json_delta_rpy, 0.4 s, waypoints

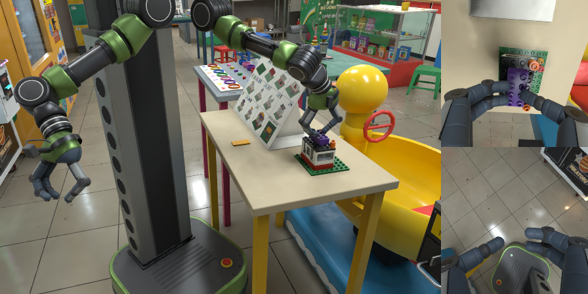R 189 -381 120, 24 -34 -91, -86 -51 -4, 30, tips 0 -24 130, 12 23 131, -12 23 131. L 385 323 106, 0 0 -100, 49 87 0, 14, tips 0 16 130, 12 -15 131, -12 -15 131. Base. Camera 861 -494 542, -67 58 -46, 67 74 -3

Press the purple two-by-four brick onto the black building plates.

{"right": {"position": {"x": -0.2, "y": -0.1, "z": 0.0}, "grip": 0.24, "thumb": {"thumb_x": 0.0, "thumb_y": -0.1, "thumb_z": -0.1}, "index": {"index_x": 0.0, "index_y": 0.1, "index_z": -0.1}, "middle": {"middle_x": 0.0, "middle_y": 0.4, "middle_z": 0.3}}, "left": {"position": {"x": 0.8, "y": 0.3, "z": -5.6}, "rotation": {"roll": 0.0, "pitch": -0.2, "yaw": 0.0}, "grip": 0.00, "thumb": {"thumb_x": 0.0, "thumb_y": -12.0, "thumb_z": -7.5}, "index": {"index_x": 0.0, "index_y": 8.9, "index_z": -4.6}, "middle": {"middle_x": 0.0, "middle_y": 8.9, "middle_z": -4.6}}}
